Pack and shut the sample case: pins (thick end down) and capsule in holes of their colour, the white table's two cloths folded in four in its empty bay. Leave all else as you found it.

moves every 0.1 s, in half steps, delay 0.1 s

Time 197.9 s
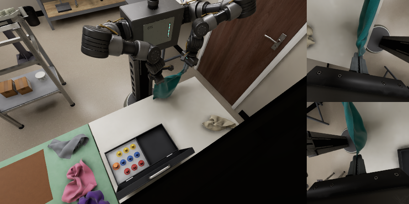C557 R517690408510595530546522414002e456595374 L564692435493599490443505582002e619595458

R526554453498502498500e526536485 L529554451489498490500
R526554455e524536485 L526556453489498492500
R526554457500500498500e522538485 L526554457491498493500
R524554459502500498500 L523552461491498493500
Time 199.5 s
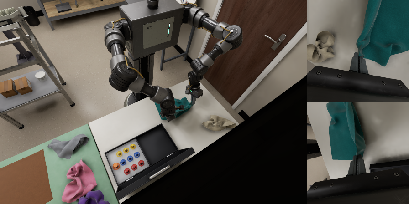C557 R539731371513594533546524414002e479631368 L585734397515592465444537574002e617630444

R524528455502498500500e543542512 L524528457491500493500e504542499
R524526457 L524524457491500495500e512548504
R521526462 L523522463491498495500
R520520470 L518518470492498497500
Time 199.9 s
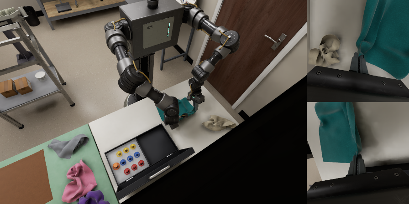C557 R543737362512593534546525415002e487639370 L590739389519590460446544572002e617638444

R515512476500500500500 L513512478494500497500
R508508485 L508508485496500497500
R503504492 L503504492
R502502498
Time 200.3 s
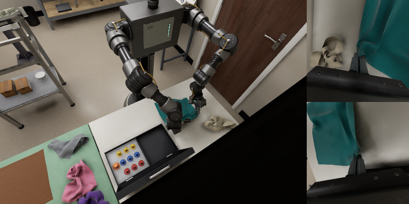C557 R545739359512593534546525415002e492642373 L592741385520588457446546570002e617640444

hold
hold
hold
R500498500500500500528 L500498500500500500528
hold
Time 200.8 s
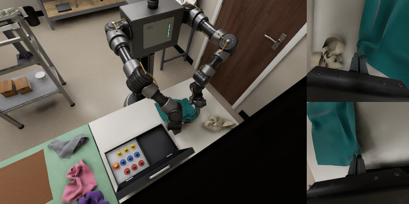C557 R546739359512593534546525415002e492642373 L592741385520588457446546570002e617640444

hold
L500500500
hold
hold
